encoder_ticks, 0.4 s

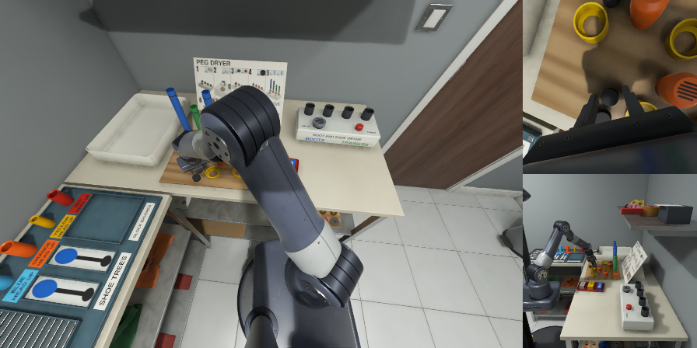R joints -49 47 78 -9 36 24, 457 419 27, 29 18 -94, 53 -85 0, 45. Torso joints 480. Base. Head 0 56. Camera 12 155 643, 56 0 -83, 0 -100 0
1494,2581,2939,1940,2456,2318,45,480,0,0,2048,2048,2686

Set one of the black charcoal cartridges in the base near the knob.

1494,2580,2939,1940,2458,2318,35,480,0,0,2048,2048,2686
